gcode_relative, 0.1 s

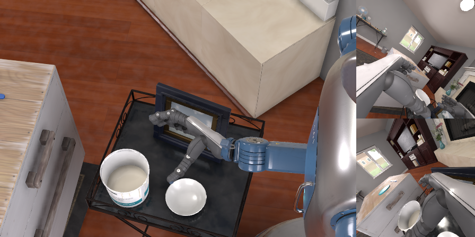R 544 -219 690, 85 38 -37, 41 -91 0, 136, tips 22 -36 163, 30 169 163, 6 169 165, -18 170 159, -40 166 131. L 492 134 766, 15 -97 -17, -96 -10 -26, 136, tips 21 15 175, 30 -148 177, 6 -149 178, -18 -150 173, -40 -147 146. Camera 315 590 2186, 11 -52 -85, -99 -16 -3

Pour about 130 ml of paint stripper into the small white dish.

T1 G91 G1 X1.3 Y1.5 Z-18.8 A-0.2 B0.0 C0.0 S136.3
